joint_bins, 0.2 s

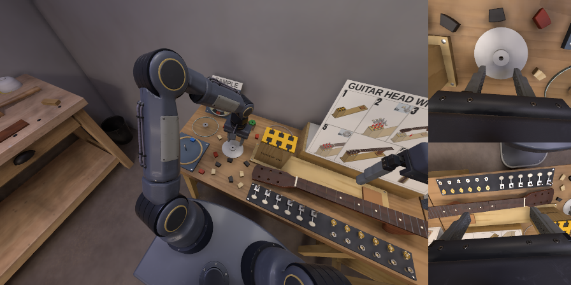R joints -21 -12 -6 98 -21 99 14, 297 -267 323, 0 0 -100, 0 100 0, 110. L joints -7 37 7 100 -31 52 35, 469 130 42, 0 0 -100, 0 100 0, 50. Torso joints 506. Base. Camera 37 31 649, 51 25 -82, 44 -90 0

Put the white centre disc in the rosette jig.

128 128 128 128 128 128 128 255 127 126 125 141 125 117 133 116 128 128 128 128
